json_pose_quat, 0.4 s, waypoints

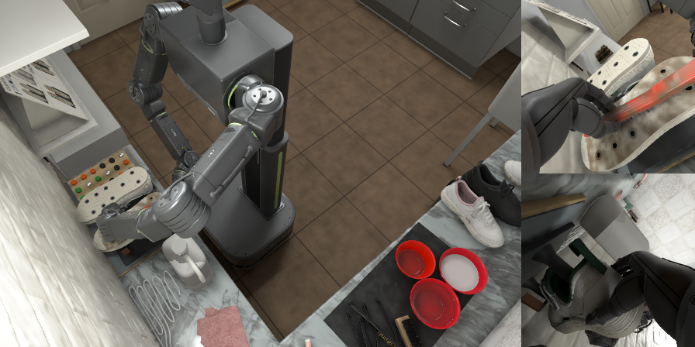R 373 34 124, 100 -4 7, 4 100 0, 65, tips 13 -2 105, 18 73 106, 4 77 105, -10 78 102, -23 76 91. L 486 26 193, -4 0 -100, 4 100 0, 14, tips 12 -26 105, 20 -51 105, 6 -54 106, -9 -36 47, -18 -35 43. Base. Camera 449 637 1271, -32 -37 -87, -76 65 0
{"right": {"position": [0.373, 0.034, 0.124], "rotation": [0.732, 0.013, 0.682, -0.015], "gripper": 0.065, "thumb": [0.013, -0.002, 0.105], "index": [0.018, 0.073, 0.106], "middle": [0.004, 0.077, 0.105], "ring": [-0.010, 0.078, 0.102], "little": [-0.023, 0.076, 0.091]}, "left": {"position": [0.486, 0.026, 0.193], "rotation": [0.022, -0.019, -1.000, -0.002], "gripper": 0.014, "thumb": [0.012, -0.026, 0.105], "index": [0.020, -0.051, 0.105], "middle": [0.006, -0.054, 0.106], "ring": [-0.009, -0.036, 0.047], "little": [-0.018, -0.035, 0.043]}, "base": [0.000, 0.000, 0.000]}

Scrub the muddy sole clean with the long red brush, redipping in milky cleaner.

{"right": {"position": [0.375, 0.033, 0.124], "rotation": [0.731, 0.013, 0.682, -0.014], "gripper": 0.050, "thumb": [0.012, 0.032, 0.105], "index": [0.017, 0.056, 0.104], "middle": [0.004, 0.068, 0.104], "ring": [-0.010, 0.072, 0.102], "little": [-0.023, 0.075, 0.092]}, "left": {"position": [0.528, 0.026, 0.189], "rotation": [0.026, -0.020, -0.999, -0.002], "gripper": 0.000, "thumb": [0.015, -0.050, 0.096], "index": [0.018, -0.040, 0.101], "middle": [0.005, -0.042, 0.100], "ring": [-0.009, -0.035, 0.047]}}
